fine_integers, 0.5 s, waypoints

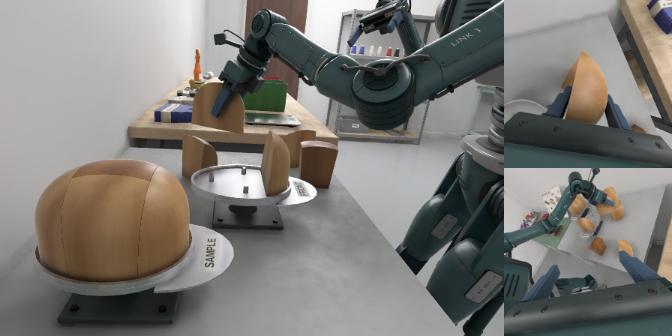R 299 -202 373, 30 77 -56, 77 -54 -34, 110. L 616 91 178, 47 -13 -87, -26 -97 1, 57. Base. Camera 366 857 326, 21 -92 -34, -97 -25 7
29897,-20151,37311,-21263,-8751,-8435,11000,61643,9092,17754,29432,-3861,7701,5734,0,0,0

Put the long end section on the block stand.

29868,-20151,37318,-21259,-8753,-8438,11000,64071,12019,19176,30614,2692,8095,4770,-9,-16,2
